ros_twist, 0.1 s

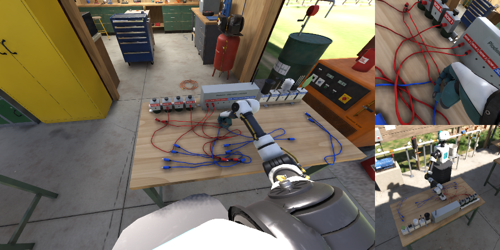R 475 -438 14, -16 13 -98, 96 24 -12, 0, tips 18 39 107, 19 52 108, 7 45 63, -10 43 56, -22 41 51. Base. Head -22 48. Camera 71 -35 635, 61 -25 -75, -37 -93 0

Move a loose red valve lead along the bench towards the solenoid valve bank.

twist: {linear: {x: 0.000, y: 0.000, z: 0.000}, angular: {x: 0.00, y: 0.00, z: 0.00}}
gripper: {position: 0.000}
thumb: {thumb_x: 0.000, thumb_y: 0.000, thumb_z: 0.000}
index: {index_x: 0.000, index_y: 0.000, index_z: 0.000}
middle: {middle_x: 0.000, middle_y: 0.000, middle_z: 0.000}
ring: {ring_x: 0.000, ring_y: 0.000, ring_z: 0.000}
little: {little_x: 0.000, little_y: 0.000, little_z: 0.000}
cmd_vel: {linear: {x: 0.000, y: 0.000}, angular: {z: 0.00}}
head: {pan: 0.00, tilt: 0.00}
